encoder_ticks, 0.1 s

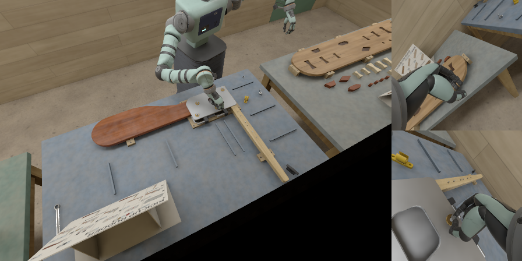R joints 45 58 -12 95 83 -96 50, 591 -352 51, -4 3 -100, 100 5 -4, 3, tips 12 28 89, 15 48 92, 6 38 53. L joints 83 111 -68 124 106 -58 45, 466 355 150, 0 0 -100, -98 20 -1, 12, tips 13 -27 104, 18 -52 105, 3 -52 105. Torso joints 192. Base. Camera 1018 -820 845, -42 31 -85, 63 78 -3
2560,2710,1906,3125,2996,960,2620,3,12,28,89,15,48,92,6,38,53,2993,3306,1274,3456,3252,1386,2556,12,13,-27,104,18,-52,105,3,-52,105,192,0,0,2048

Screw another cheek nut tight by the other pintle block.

2590,2705,1839,3173,2906,822,3017,0,14,33,88,17,41,88,6,38,53,2993,3306,1274,3455,3252,1386,2555,13,13,-26,104,18,-52,105,3,-52,105,192,0,0,2048
